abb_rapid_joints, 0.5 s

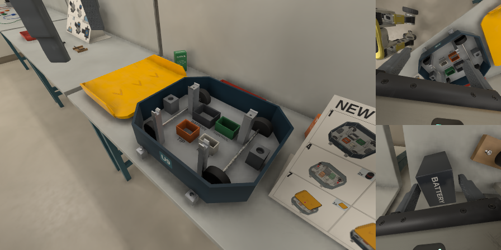R joints 97 80 -121 38 -68 71 158, 325 -733 93, 9 -4 -99, 39 92 0, 80. L joints 124 37 -85 96 -59 110 156, 380 150 406, 0 0 -100, 100 0 0, 110. Torso joints 459. Base. Head 0 45. Camera 121 0 485, 71 0 -71, 0 -100 0
T_ROB_R: MoveAbsJ [96.7,79.9,-120.7,37.6,-67.5,71.2,157.5], vmax, fine, tool0;
T_ROB_R: g_MoveTo 80.0;
T_ROB_L: MoveAbsJ [124.0,37.2,-85.4,96.2,-58.8,110.5,156.0], vmax, fine, tool0;
T_ROB_L: g_MoveTo 110.0;
Set_torso [459.3];
Set_base [0.0,0.0,0.0];
Set_head [-0.1,44.9];

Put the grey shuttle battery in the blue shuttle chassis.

T_ROB_R: MoveAbsJ [96.8,80.0,-120.7,37.6,-67.6,71.2,157.5], vmax, fine, tool0;
T_ROB_R: g_MoveTo 36.2;
Set_head [-0.1,44.8];
